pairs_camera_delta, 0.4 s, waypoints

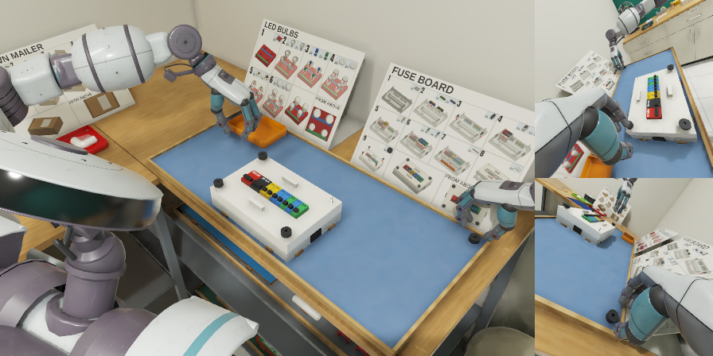R 489 112 1028, -2 69 72, -63 -57 53, 38, tips 21 29 153, 34 87 154, 9 87 155. L -82 -130 1168, 6 76 65, -96 -14 25, 33, tips 21 -31 153, 33 -85 155, 9 -84 155. Camera 824, -6 -76 -65

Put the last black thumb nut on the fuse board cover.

R: position x=-17 y=+4 z=+8 rotation rx=-0.1 ry=+0.2 rz=-0.1 grip=-1 thumb thumb_x=+2 thumb_y=+1 thumb_z=+0 index index_x=+0 index_y=+0 index_z=+0 | L: position x=+0 y=+0 z=+0 grip=-1 thumb thumb_x=+0 thumb_y=+0 thumb_z=+0 index index_x=+0 index_y=-1 index_z=+0 middle middle_x=+0 middle_y=+1 middle_z=+0
